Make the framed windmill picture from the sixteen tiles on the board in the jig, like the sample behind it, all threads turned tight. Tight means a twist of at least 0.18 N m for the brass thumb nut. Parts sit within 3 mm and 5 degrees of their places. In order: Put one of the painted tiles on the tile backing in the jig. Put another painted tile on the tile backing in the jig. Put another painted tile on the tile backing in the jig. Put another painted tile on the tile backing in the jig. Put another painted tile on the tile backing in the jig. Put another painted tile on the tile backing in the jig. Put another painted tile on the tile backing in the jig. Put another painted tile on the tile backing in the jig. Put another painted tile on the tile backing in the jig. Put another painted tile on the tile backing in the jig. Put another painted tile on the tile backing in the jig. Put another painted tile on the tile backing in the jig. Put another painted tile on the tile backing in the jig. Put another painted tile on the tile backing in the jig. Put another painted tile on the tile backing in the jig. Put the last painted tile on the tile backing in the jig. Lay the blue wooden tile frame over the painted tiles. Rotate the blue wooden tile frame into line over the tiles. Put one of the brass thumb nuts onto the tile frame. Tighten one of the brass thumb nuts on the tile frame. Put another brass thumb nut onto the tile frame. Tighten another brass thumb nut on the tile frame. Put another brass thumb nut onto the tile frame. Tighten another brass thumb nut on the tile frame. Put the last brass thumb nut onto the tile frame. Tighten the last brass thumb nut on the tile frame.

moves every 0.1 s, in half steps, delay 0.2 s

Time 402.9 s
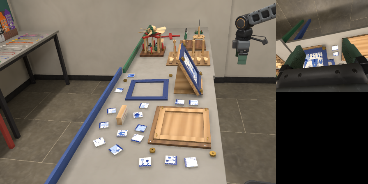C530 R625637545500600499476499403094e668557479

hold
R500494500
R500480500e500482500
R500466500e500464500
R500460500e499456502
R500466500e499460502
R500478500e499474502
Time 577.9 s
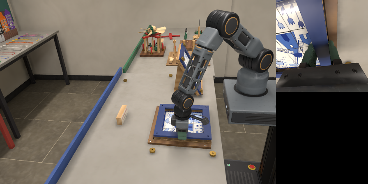C530 R537690465501600502481502402032e578571487

R500512500
hold
hold
hold
R500502500500500500512
hold
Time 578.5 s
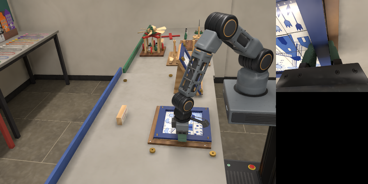C530 R537693465501600502481502402032e577572487

hold
hold
hold
hold
hold
hold
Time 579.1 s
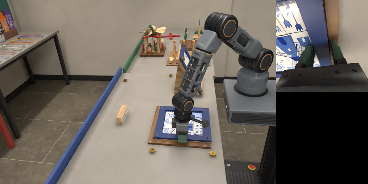C530 R537694465501600502481502402044e577573486

R500498500500500500460
R500496500500500500460
R500498500500500500460
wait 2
R500498500500500500464
hold
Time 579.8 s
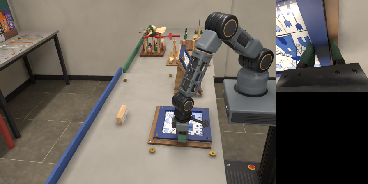C530 R537693465501600502481502402036e577572486

hold
R499494502
R499488502
R500482500
R502476501
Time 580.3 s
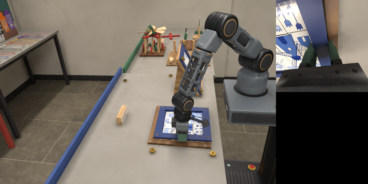C530 R537693465501600501481501402032e577572487

R502470501
R499466502
R500478500
R500492500
hold
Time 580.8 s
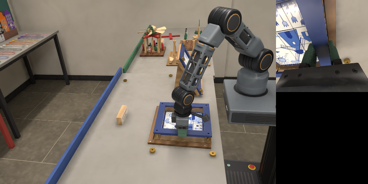C530 R537686465501600501481501402032e580568489

hold
R486496504500510500500
R472494508499522502500
R460494512499530502500
R453492516500536500500
R446490522502544501500
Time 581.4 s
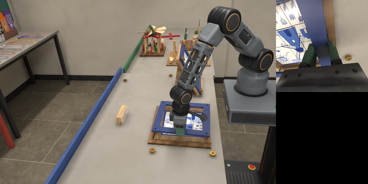C530 R534685466500600500473501404032e580568490

R442490529502550501500
R442492535502554501500
R446494543500558500500
R454496548500560500500
R464498551502560501500
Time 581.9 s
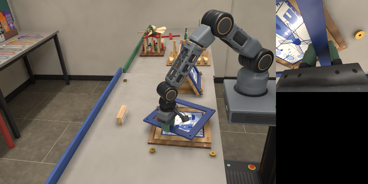C530 R520683472500600500435501424032e574572494

R476502553502560501500
R486504554500560500500
R497504554500556500500
R507506549501552498500
R513506544501546498500
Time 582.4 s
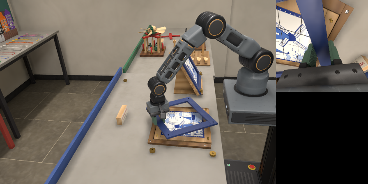C530 R511683486500600500404500472032e570574501

R515506539501540498500
R515504530501532498500
R513504523501524498500
R508502513501514498500
hold
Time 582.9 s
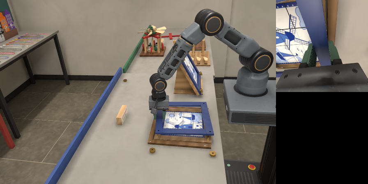C530 R514685497500600500401500513032e570573506

hold
R499508497499500497500
R497518497497500495500
R497518497497500495500
R498510499
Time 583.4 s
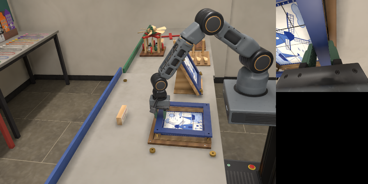C530 R515686499501600500402501520032e570573507

R500508500
R500508500
R500506500
hold
hold
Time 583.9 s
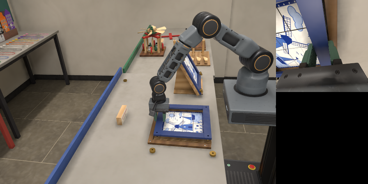C530 R514690498502600499402502520032e568576507

R500506500
R503514499
R502516501
R500512500
hold
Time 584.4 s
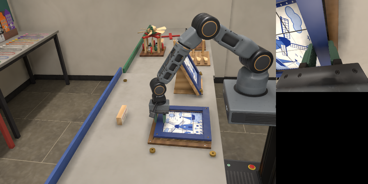C530 R514692498502600499402502520032e567577506

hold
hold
R502500501500500500512
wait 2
R500500500
hold
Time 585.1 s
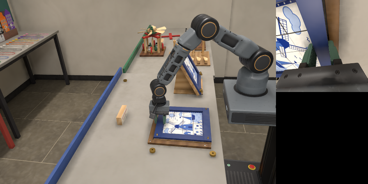C530 R514693498502600499402502520032e566578506

hold
hold
hold
R500476500501496503500
R497450495501490504500
R495436477501470504500
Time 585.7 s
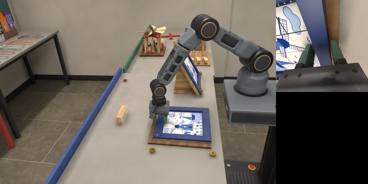C530 R514693498502600499402503520044e566578506

R489438458502448501500
R483452437501432498500
R480470422500422500500
R478486415500416500500
R477494412500412500500
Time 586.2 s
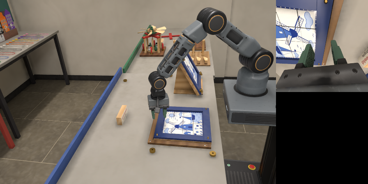C530 R512679490500600500401500484044e572571503

R477500412500410500500
R477504412500408500500
R479510417501410498500
R481514424500412500500
R483516437500416500500
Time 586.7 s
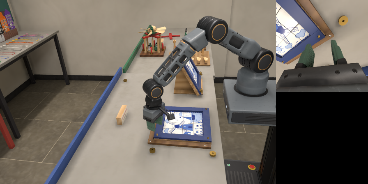C530 R506677466500600500445500417044e570578492

R487518451500422500500
R491518465498430499500
R495516477498442499500
R497508491500466500500
R499502497500488500500
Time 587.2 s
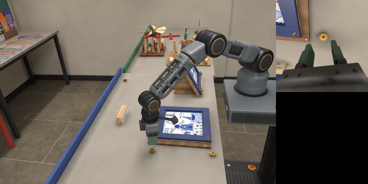C530 R502682451500600500516500401044e567589483

hold
hold
hold
hold
R501518504500504500500
R502536507500506500500
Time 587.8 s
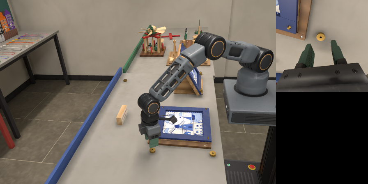C530 R501683449501600500531500405044e566591483

R502554507
R501560503499504502500
R499550502
R500532500
R500516500
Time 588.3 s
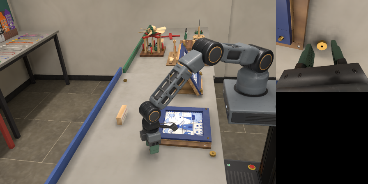C530 R502695450500600500528500404044e564596482

R500504500
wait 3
R500500500500500500460
R500500500500500500460
R500500500500500500460
hold
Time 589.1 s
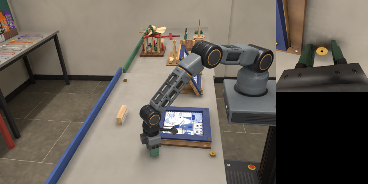C530 R501698450500600500528500404044e563599482

R500500500500500500463
hold
hold
hold
R500494500
R501472503500494500500
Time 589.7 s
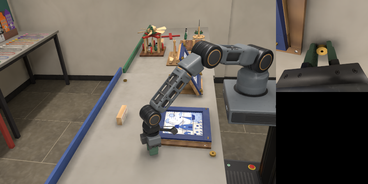C530 R501698450500600500528500404025e563599482

R502444507500486500500
R506422525501468498500
R509416547501446498500
R517434575500430500500
R523458596500422500500
